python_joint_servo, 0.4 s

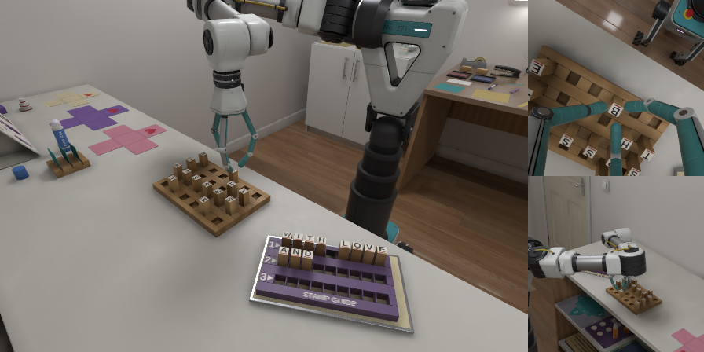R joints 116 60 -114 131 93 -79 -17, 482 -240 75, 0 0 -100, 10 100 0, 27, tips 0 -20 199, 17 10 200, -17 10 200. Torso joints 282. Base. Camera 950 221 477, -66 -51 -56, -61 79 0
arm.servo_j([2.021, 1.056, -1.986, 2.282, 1.629, -1.381, -0.288])
arm.gripper.move(0.027)
arm.move_thumb(0.000, -0.020, 0.199)
arm.move_index(0.017, 0.010, 0.200)
arm.move_middle(-0.017, 0.010, 0.200)
torso.move(0.282)
base.move(0.000, 0.000, 0.000)

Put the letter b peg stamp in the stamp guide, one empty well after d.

arm.servo_j([1.996, 1.048, -2.021, 2.279, 1.586, -1.344, -0.279])
arm.move_index(0.018, 0.010, 0.200)
arm.move_middle(-0.016, 0.010, 0.200)
torso.move(0.283)
